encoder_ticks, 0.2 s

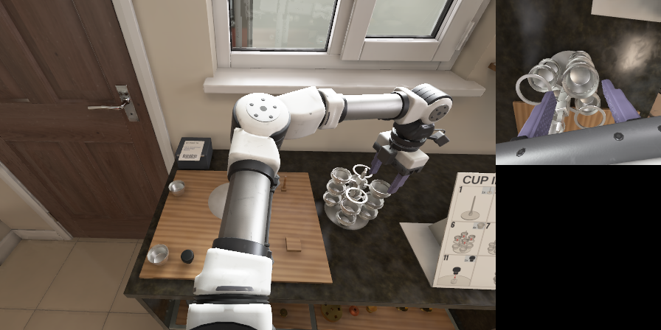R joints 15 106 97 80 74 86 -5, 580 -488 178, 1 0 -100, -100 -3 -1, 64. Torso joints 643. Base. Head -15 43. Camera 250 -22 640, 71 -19 -68, -26 -97 0
2222,3250,3151,2955,2888,3026,1990,64,643,0,0,2048,1876,2537

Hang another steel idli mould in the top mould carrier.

2183,3262,3137,2967,2878,3039,2014,64,643,0,0,2048,1876,2537
